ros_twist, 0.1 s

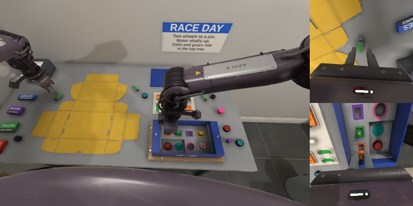R 369 -17 69, 0 0 -100, -100 -9 0, 14. L 505 588 57, 0 1 -100, 40 92 1, 29. Base. Head 7 57. Camera 126 11 640, 54 6 -84, 12 -99 0

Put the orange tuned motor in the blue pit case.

right_twist: {linear: {x: 0.000, y: 0.000, z: 0.000}, angular: {x: 0.00, y: 0.00, z: 0.00}}
right_gripper: {position: 0.000}
left_twist: {linear: {x: 0.000, y: 0.000, z: 0.000}, angular: {x: 0.00, y: 0.00, z: 0.00}}
left_gripper: {position: 0.029}
cmd_vel: {linear: {x: 0.000, y: 0.000}, angular: {z: 0.00}}
head: {pan: 0.00, tilt: 0.00}
